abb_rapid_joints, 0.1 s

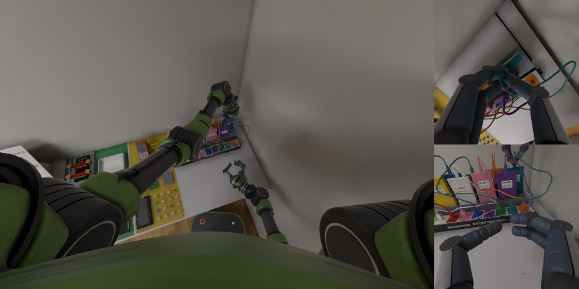R joints -9 -23 84 106 -50 -26, 437 -68 106, 94 27 -18, 28 -96 0, 13, tips 0 -15 129, 12 14 131, -12 15 131. L joints -19 44 43 33 -84 78, 690 -36 181, 19 6 -98, -42 -90 -14, 0, tips 0 0 142, 12 -12 147, -12 6 142. Torso joints 816. Base. Head 3 62. Camera 99 2 953, 47 2 -88, 5 -100 0
T_ROB_R: MoveAbsJ [-8.7,-23.4,83.8,105.6,-49.8,-25.7], vmax, fine, tool0;
T_ROB_R: g_MoveTo 12.7;
T_ROB_R: Set_thumb [0.0,-15.5,129.3];
T_ROB_R: Set_index [11.5,14.1,130.5];
T_ROB_R: Set_middle [-11.5,14.7,130.7];
T_ROB_L: MoveAbsJ [-19.2,44.4,42.6,32.8,-84.3,78.0], vmax, fine, tool0;
T_ROB_L: g_MoveTo 0.0;
T_ROB_L: Set_thumb [0.0,-0.4,141.7];
T_ROB_L: Set_index [11.5,-11.9,147.3];
T_ROB_L: Set_middle [-11.5,5.8,141.6];
Set_torso [815.8];
Set_base [0.0,0.0,0.0];
Set_head [2.8,61.9];

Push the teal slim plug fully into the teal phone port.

T_ROB_R: MoveAbsJ [-8.7,-23.4,83.8,105.7,-49.8,-25.7], vmax, fine, tool0;
T_ROB_R: g_MoveTo 13.1;
T_ROB_R: Set_thumb [0.0,-15.7,129.4];
T_ROB_R: Set_index [11.5,14.3,130.7];
T_ROB_R: Set_middle [-11.5,14.9,130.8];
T_ROB_L: MoveAbsJ [-19.3,44.4,42.3,32.8,-83.9,77.8], vmax, fine, tool0;
T_ROB_L: Set_thumb [0.0,-30.4,118.4];
T_ROB_L: Set_index [11.5,21.9,127.9];
T_ROB_L: Set_middle [-11.5,23.0,129.6];
Set_head [2.7,61.8];
